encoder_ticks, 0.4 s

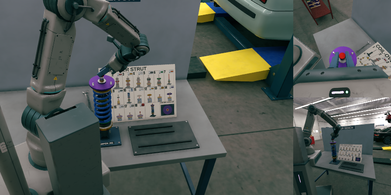R joints 72 15 -14 119 40 79 36, 229 -311 402, 55 44 -71, 62 -78 0, 20. Torso joints 589. Base. Camera -647 177 1053, 60 -51 -62, -61 -79 6
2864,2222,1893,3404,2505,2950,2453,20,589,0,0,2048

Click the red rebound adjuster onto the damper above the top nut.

2862,2233,1892,3407,2506,2939,2449,11,589,0,0,2048
